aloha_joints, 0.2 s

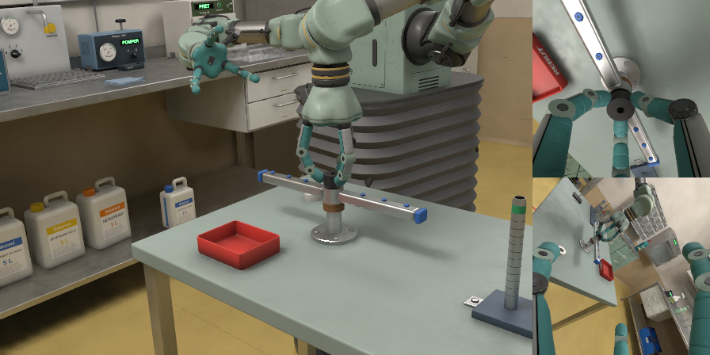R joints 90 70 -94 127 -11 22 150, 425 -102 243, 22 97 -7, 88 -17 44, 142, tips 0 -82 147, 71 41 147, -71 41 147. L joints -49 134 38 96 -87 82 -154, 497 347 112, -1 0 -100, -96 -29 1, 26, tips 0 20 146, 19 -11 146, -18 -11 146. Torso joints 258. Camera 1117 1064 421, -53 -79 -31, -82 58 -5
[-0.864, 2.336, 0.661, 1.681, -1.517, 1.428, -2.686, 0.18, 0.000, 0.020, 0.146, 0.019, -0.011, 0.146, -0.018, -0.011, 0.146, 1.567, 1.218, -1.644, 2.222, -0.191, 0.392, 2.609, 1.00, 0.000, -0.082, 0.147, 0.071, 0.041, 0.147, -0.071, 0.041, 0.147, 0.258]

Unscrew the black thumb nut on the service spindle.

[-0.854, 2.340, 0.649, 1.688, -1.516, 1.418, -2.085, 0.08, 0.000, 0.007, 0.140, 0.002, -0.001, 0.137, -0.004, -0.002, 0.139, 1.568, 1.218, -1.644, 2.223, -0.191, 0.391, 2.610, 1.00, 0.000, -0.082, 0.147, 0.071, 0.041, 0.147, -0.071, 0.041, 0.147, 0.258]
